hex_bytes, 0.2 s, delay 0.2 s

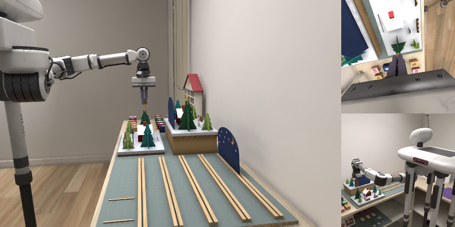R -129 143 1138, 0 100 -1, -99 0 -13, 3. Base. Camera 334, 0 17 98, 100 1 0

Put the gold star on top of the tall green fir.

7F87FE826800800800FFF800800800
